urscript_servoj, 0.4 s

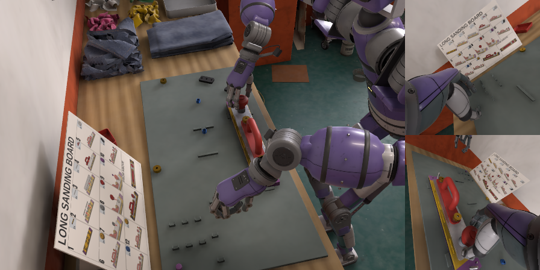R joints 139 58 -124 135 56 -44 52, 427 -121 92, 0 -1 -100, 79 62 -1, 56, tips 15 11 124, 24 82 125, 7 82 125, -10 40 66. L joints 136 70 -108 99 75 -55 35, 573 350 160, 0 0 -100, -100 1 0, 38, tips 15 -20 124, 24 -73 125, 6 -73 125, -10 -40 66. Torso joints 395. Base. Camera 696 855 915, -9 -71 -70, -98 19 -7
servoj([2.4314, 1.0207, -2.1698, 2.3478, 0.9728, -0.7701, 0.9093]) # right
rq_move(105) # right
set_thumb([0.015, 0.011, 0.124]) # right
set_index([0.024, 0.082, 0.125]) # right
set_middle([0.007, 0.082, 0.125]) # right
set_ring([-0.010, 0.040, 0.066]) # right
servoj([2.3722, 1.2235, -1.8858, 1.7366, 1.3101, -0.9611, 0.6095]) # left
rq_move(154) # left
set_thumb([0.015, -0.020, 0.124]) # left
set_index([0.024, -0.073, 0.125]) # left
set_middle([0.006, -0.073, 0.125]) # left
set_ring([-0.010, -0.040, 0.066]) # left
set_torso([0.395])
set_base([0.000, 0.000, 0.0000])

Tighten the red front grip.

servoj([2.4349, 1.0256, -2.1786, 2.1524, 1.7025, -0.5880, -0.2188]) # right
rq_move(104) # right
set_ring([-0.010, 0.040, 0.065]) # right
servoj([2.3708, 1.2228, -1.8874, 1.7372, 1.3078, -0.9599, 0.6118]) # left
